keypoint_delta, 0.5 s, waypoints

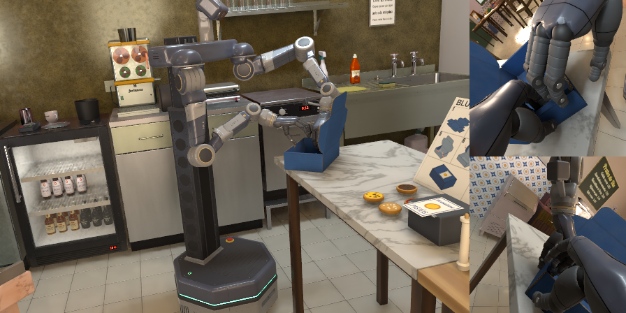R 250 446 1751, 49 87 -9, 85 -50 -16, 52, tips 15 13 124, 21 81 125, 4 81 125, -13 81 121, -27 83 109. L 320 476 1718, 1 100 0, 50 0 86, 6, tips 15 -40 124, 21 -61 125, 4 -61 123, -13 -60 121, -28 -63 109. Base. Camera 1335, -2 28 96, 100 8 0

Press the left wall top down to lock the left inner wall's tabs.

R500515500503497499496502500t500500500i500500500m500500500r500500500l500501500 L501502500496501496502501506t500493498i500501500m499500500r500502499l500500500
